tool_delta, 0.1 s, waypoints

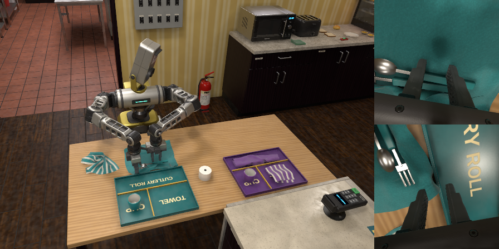R -227 1119 1133, 0 100 0, 29 0 -96, 28. L -130 1162 1258, 0 100 0, 96 0 29, 31. Base. Camera 1178, 2 58 81, 100 -4 0

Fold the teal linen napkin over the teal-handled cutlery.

R500500499 L500500498500501500500
